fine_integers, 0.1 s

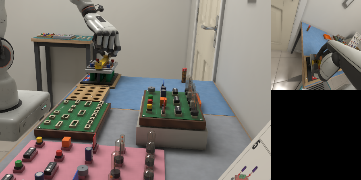R 377 358 88, 0 0 -100, 85 -53 0, 7, tips 21 46 154, 25 86 156, 9 64 89, -15 61 79, -31 59 72. Base. Camera 609 -862 338, -8 95 -31, 100 9 4
37681,35767,8799,-27457,-15202,-46,699,2125,4646,15429,2528,8571,15586,914,6379,8899,-1471,6146,7938,-3148,5934,7209,0,0,0

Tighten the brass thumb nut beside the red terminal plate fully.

37641,35789,8729,-28369,-13449,-42,0,2916,6745,14426,2825,6873,14784,917,6382,8889,-1504,6189,7916,-3084,5928,7198,-19,-2,1
